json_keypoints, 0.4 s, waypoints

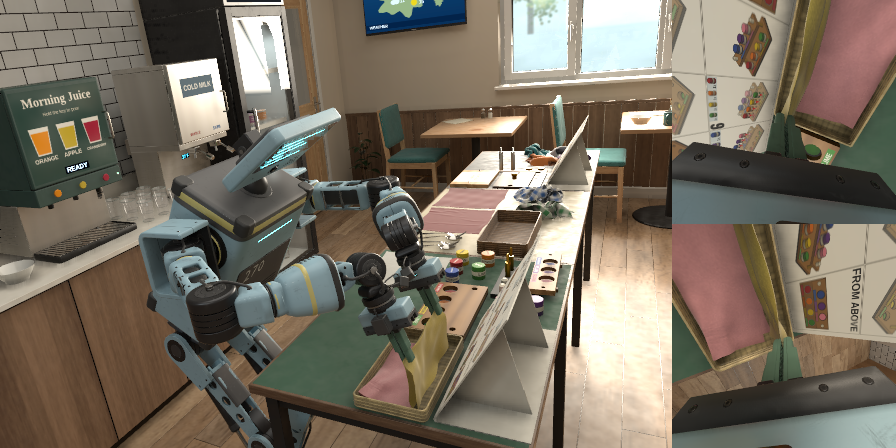R 628 -234 124, 37 0 -93, 93 1 37, 2. L 628 -32 125, 37 0 -93, -93 1 -37, 2. Base. Camera 1000 -1123 769, -46 82 -33, 88 45 -12
{"right": {"points": [583.7, -233.9, 235.3, 617.8, -234.2, 119.7, 638.2, -234.0, 127.8]}, "left": {"points": [583.8, -32.3, 236.2, 618.0, -32.2, 120.7, 638.4, -32.5, 128.8]}, "base": [0.0, 0.0, 0.000]}

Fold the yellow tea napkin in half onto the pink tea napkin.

{"right": {"points": [559.8, -234.7, 216.2, 594.6, -234.9, 100.9, 613.2, -234.8, 108.3]}, "left": {"points": [559.6, -31.7, 216.8, 594.5, -31.4, 101.5, 613.1, -31.7, 108.9]}}
